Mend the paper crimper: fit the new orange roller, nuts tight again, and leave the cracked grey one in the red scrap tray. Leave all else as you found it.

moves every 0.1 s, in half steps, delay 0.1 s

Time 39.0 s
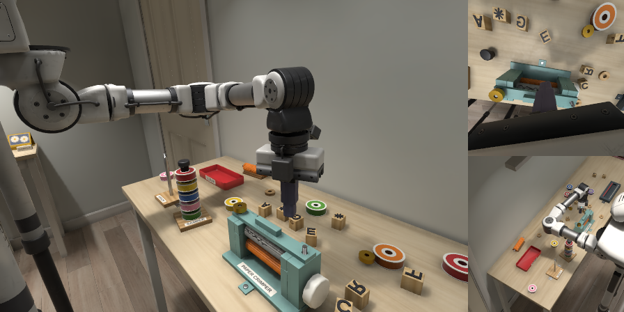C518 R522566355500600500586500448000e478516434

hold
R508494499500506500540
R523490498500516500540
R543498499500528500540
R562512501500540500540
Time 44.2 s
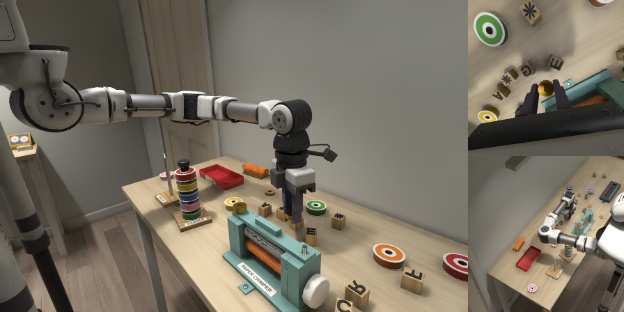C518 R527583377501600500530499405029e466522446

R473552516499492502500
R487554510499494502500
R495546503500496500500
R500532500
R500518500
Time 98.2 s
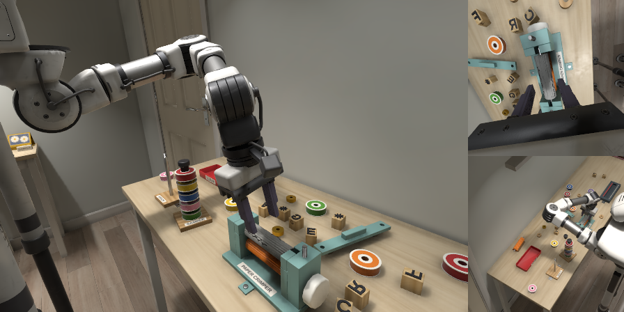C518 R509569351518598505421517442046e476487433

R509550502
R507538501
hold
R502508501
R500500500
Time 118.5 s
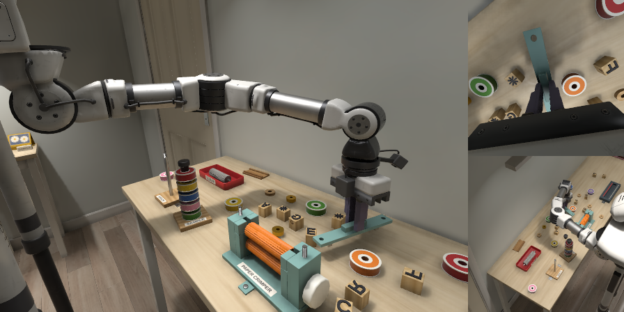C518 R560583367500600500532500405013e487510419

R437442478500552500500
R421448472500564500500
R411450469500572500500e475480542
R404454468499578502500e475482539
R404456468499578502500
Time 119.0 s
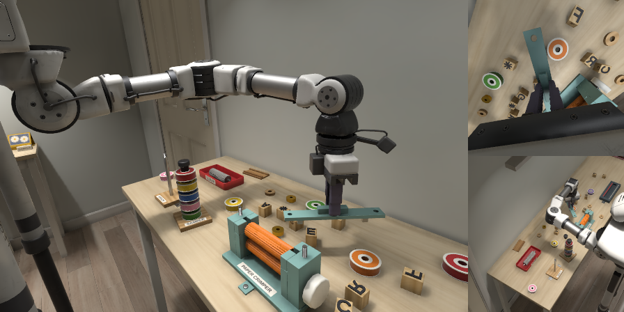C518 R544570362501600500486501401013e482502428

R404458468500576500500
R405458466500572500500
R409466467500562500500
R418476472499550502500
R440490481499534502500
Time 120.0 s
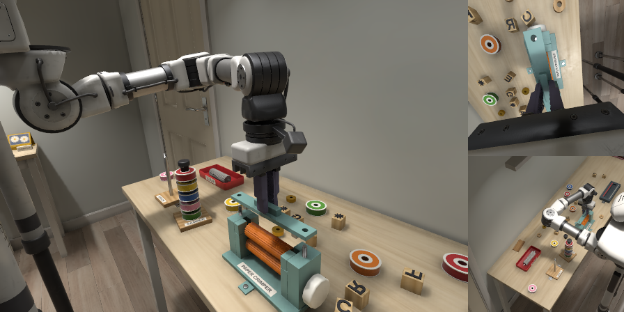C518 R511561351500600500419500441013e476497435

R500500500
hold
hold
R501514498
R503530500501502498500
R500538500
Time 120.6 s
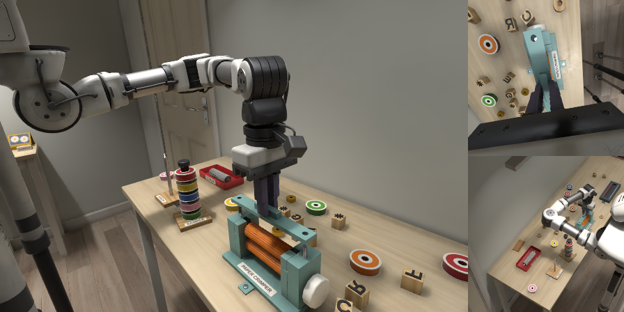C518 R511563351500600499419500441013e476497435

R500534500
R500530500
R500526500
R500516500
hold
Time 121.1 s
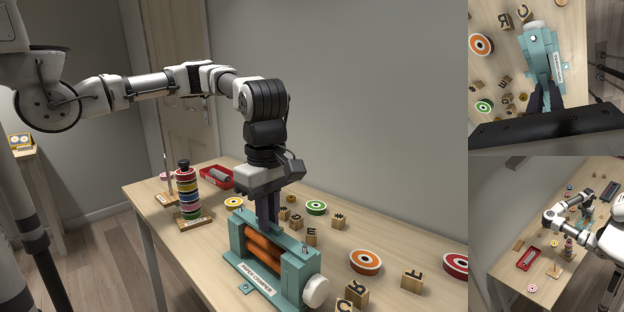C518 R512571351501600500419500442013e477501435

hold
R500502503502500501522
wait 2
R500500500
hold
R500500500
hold
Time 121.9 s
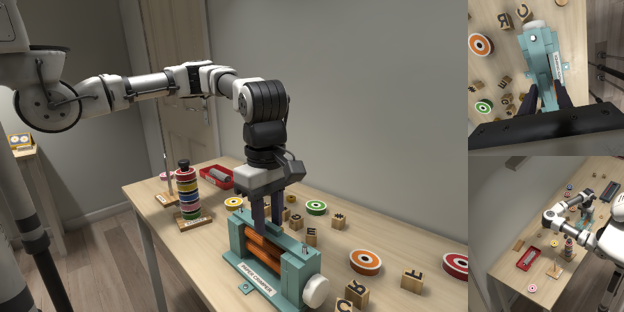C518 R512571351501600500419500442035e477501435

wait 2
R500480500500498500509
R500460503500492500500
R502452513500480500500
R508462525499468502500
R513476543499454502500
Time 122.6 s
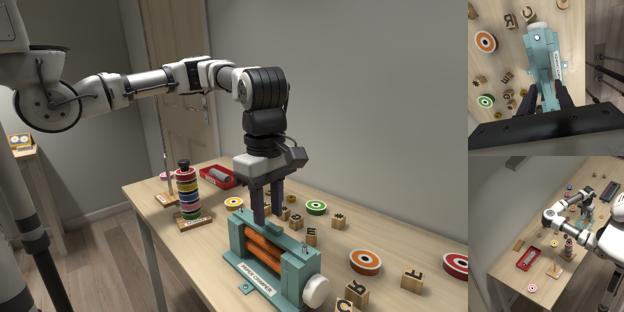C518 R512565352501600500423500437035e476498435

R517492557500442500500
R520506569502426501500
R523518575502414501500
R523530572500410500500e469510534
R521536565500414500500e473516529
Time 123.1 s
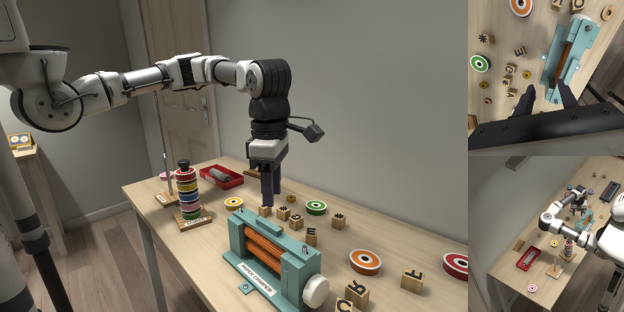C518 R516563366500600500467500406044e469496443

R516544556500420500500e478520523
R514548546500426500500e484524518
R510556532500430500500e490524512
R508562525500436500500e496528507
R505562515500448500500
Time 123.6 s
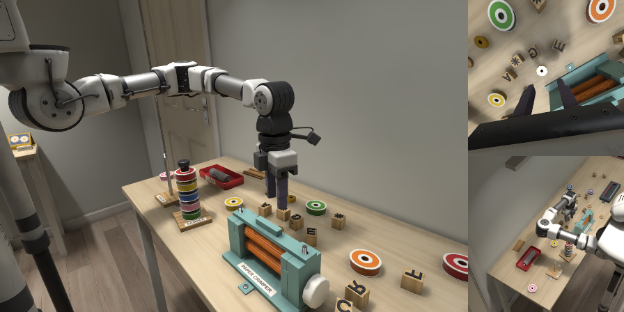C518 R520574379500600500534500406044e464500449

R503548508500462500500
R499536502500480500500
R500520500500492500500
hold
hold
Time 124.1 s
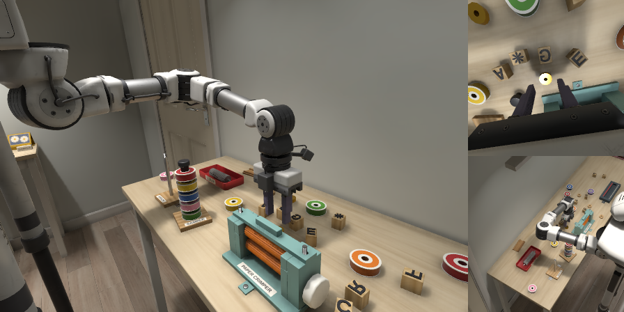C518 R521585381500600500559500420044e464506449

R500500500
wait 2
R500514500
R500530500500502500500
R500542500
R500542500
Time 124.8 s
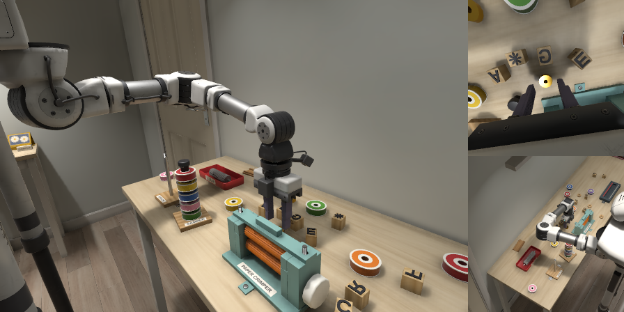C518 R521589381500600500559500419044e464508449

R500536500
R500526500
R500514500
hold
hold
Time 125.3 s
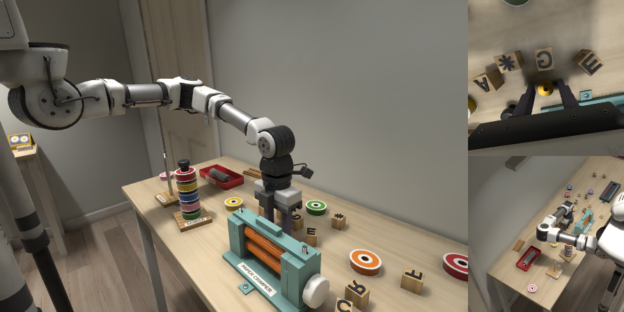C518 R521596381500600500559500419044e465512448

R500498500500500500460
R500498500500500500460
R500500500500500500460
hold
hold
R500500500500500500468
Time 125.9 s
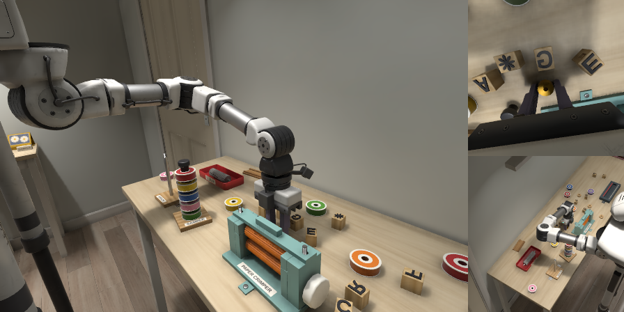C518 R521596381500600500559500419027e465512448

hold
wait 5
R500476500500498500500
R501450498500494500500
R502428491500486500500
R500424482500480500500
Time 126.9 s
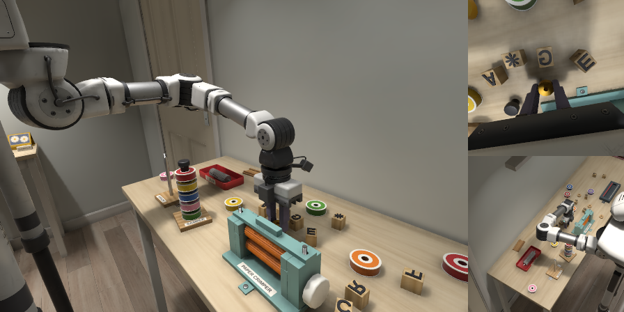C518 R521590381500600500561500421027e464510449

R502426467500474500500
R504432456500470500500
R505438441500466500500
R504444430500462503500
R506452416499458502500
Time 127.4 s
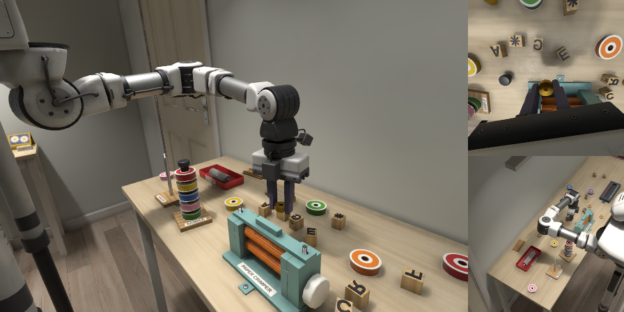C518 R521573371500600500579500438027e468501445

R507458403500454500500
R509460394500452500500
R507462390500452500500
R507468396500458500500
R505476407500466500500
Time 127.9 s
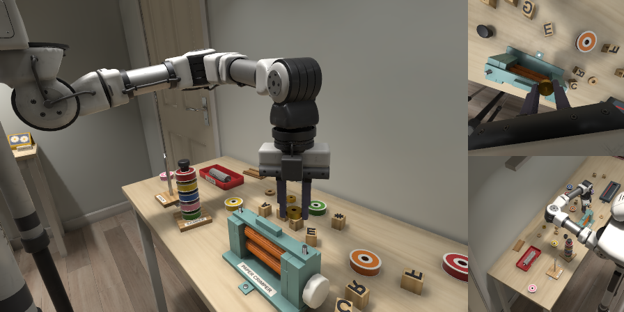C518 R523562346500600500596500474027e481495429

R505492433499478502500
R503506460499488502500
R501514483
R501514496
hold
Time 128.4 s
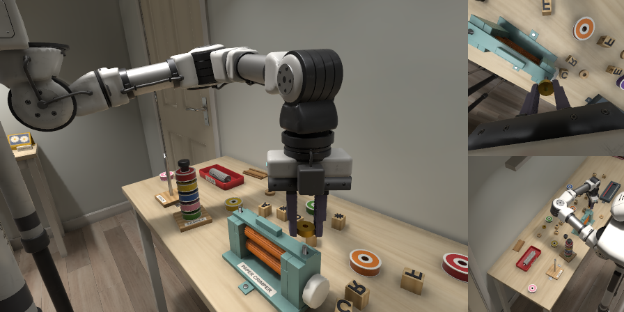C518 R524562333500600500599500487027e487494416

hold
R500500500
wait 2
R500512500
R500522500
R500528500
R500524500
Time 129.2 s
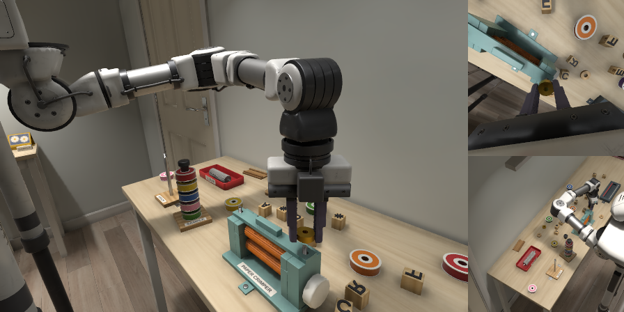C518 R524565333500600500599500487027e487496416

R500520500
R500516500
R500510500
hold
hold
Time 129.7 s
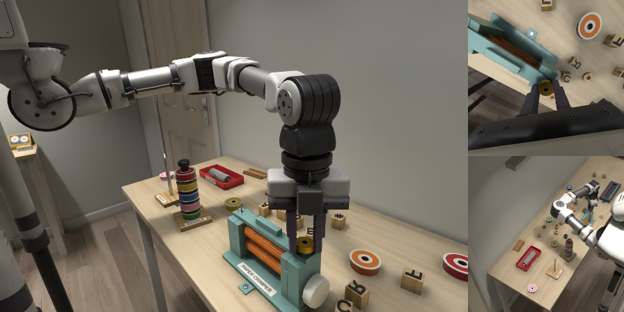C518 R524569334500600500599500487027e487498416

R500506500500520500500
R500506500500546500500
R500506500498580499500
R500506500498604499500e500516503
R500506500500618497500
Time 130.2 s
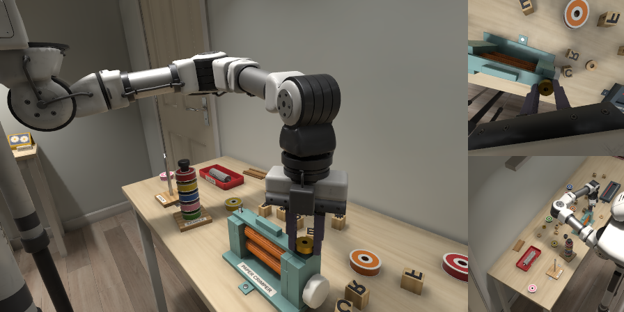C518 R524569334500600500588500452027e487498416

R501506498498622499500
R501506498498622499500
R501506498498622499500
R501506498498624499500
R501506498498624499500
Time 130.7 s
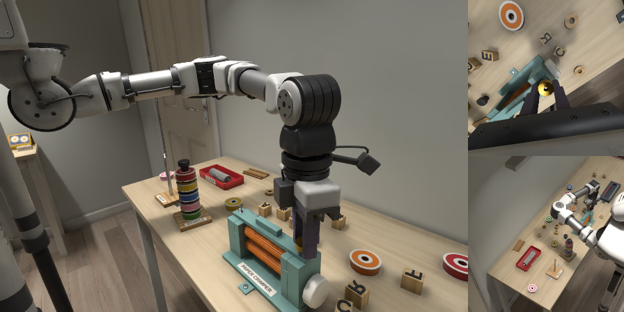C518 R524569334500600501504501400027e487500416

R501506498498622499500
R501506498498622499500
R501506498497622500500
R501506498497624500500e499514504
R501506498497624500500
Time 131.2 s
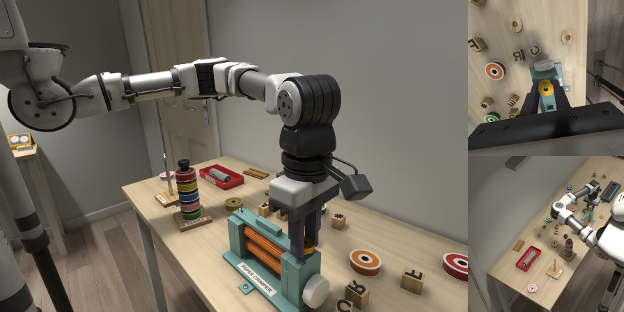C518 R524569334500600501416500446027e488501416

R501506498497622500500
R500506497497622500500
R500506497497622500500
R500506497497624500500
R500506497497624500500
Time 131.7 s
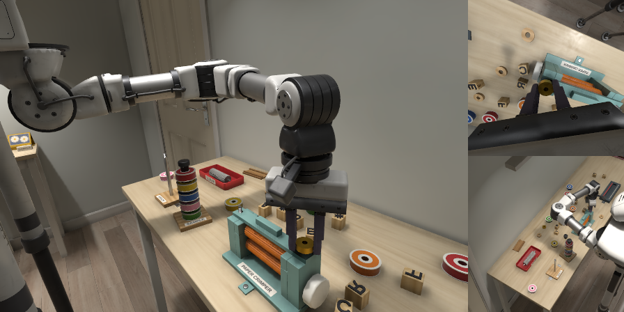C518 R524569334500600501411500546027e488503416

R500506497497622500500
R500506497497622500500
R500506497498622499500
R498506499498624499500
R498506499498624499500e499514504
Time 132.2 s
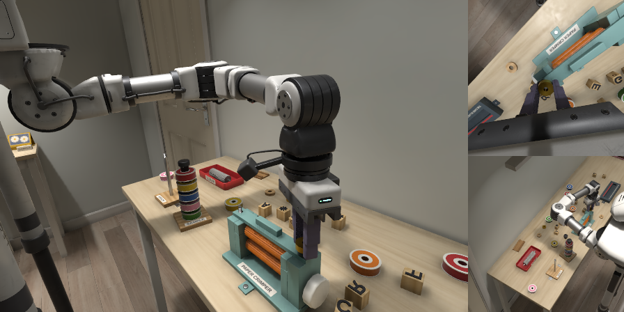C518 R524569334500600500494500600027e487503416

R498506499500620500500
R498506499500606500500
R500506500499586502500
R500506500499560502500
R500506500500538500510
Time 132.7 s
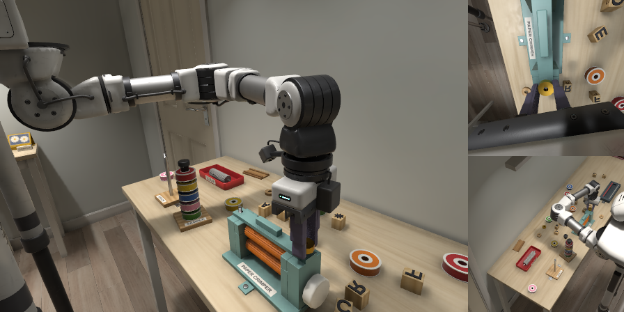C518 R524569334500600500573500568027e488505417

R500506500500520500500
hold
hold
hold
hold
hold
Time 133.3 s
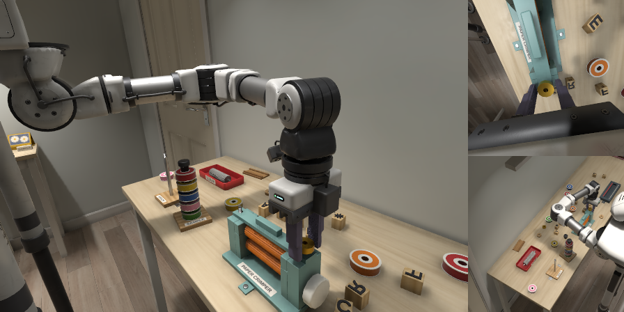C518 R524570334500600500581500558037e488505417

hold
R500500500500456500500
R500500500500412500500
R500500500499386502500
R500500500499384502500
R500498500500384500500
